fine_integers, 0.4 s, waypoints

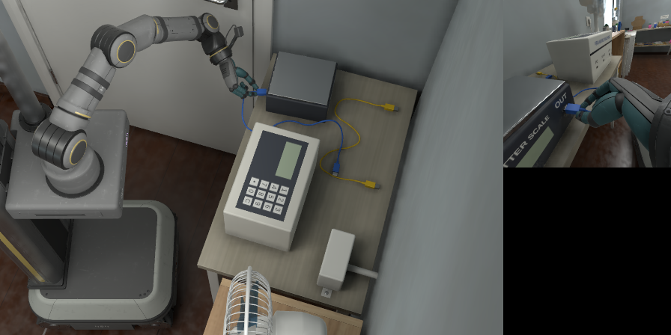R 518 256 52, 78 -15 -61, -19 -98 0, 1, tips 13 28 104, 13 48 105, 5 36 62. Base. Camera 519 -780 1742, 0 43 -90, 100 0 0
51774,25626,5246,27304,-2635,13454,145,1266,2809,10393,1341,4810,10479,519,3619,6179,0,0,0

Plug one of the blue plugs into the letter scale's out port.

52183,26136,5387,27303,-2632,13458,31,1350,3845,10158,1474,3799,10182,520,3620,5901,-2,1,0
